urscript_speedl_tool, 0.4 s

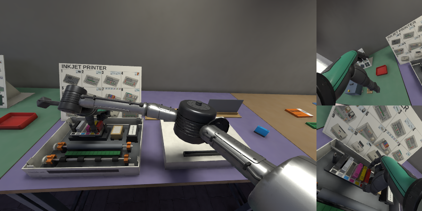R -241 364 367, -1 100 1, -4 -1 100, 39, tips 14 9 124, 17 83 125, 6 44 67, -10 42 59, -21 40 54. L -519 62 204, -12 94 32, 32 34 -89, 96, tips 15 12 123, 21 -106 124, 4 -106 125, -13 -107 122, -28 -104 102. Base. Camera 437, 3 56 83, 100 -6 0

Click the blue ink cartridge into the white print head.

speedl(in_tool([0.000, 0.000, 0.000, 0.00, 0.00, 0.00]), a=5) # right
rq_move(156) # right
set_thumb([0.000, 0.000, 0.000]) # right
set_index([-0.001, -0.003, 0.000]) # right
set_middle([0.000, 0.000, 0.012]) # right
set_ring([0.000, -0.003, 0.006]) # right
set_little([0.002, 0.000, 0.003]) # right
speedl(in_tool([0.000, 0.000, 0.000, 0.00, 0.00, 0.00]), a=5) # left
rq_move(0) # left
set_thumb([0.000, 0.000, 0.000]) # left
set_index([0.000, 0.000, 0.000]) # left
set_middle([0.000, 0.000, 0.000]) # left
set_ring([0.000, 0.000, 0.000]) # left
set_little([0.000, 0.000, 0.000]) # left
set_base([0.000, 0.000, 0.000])
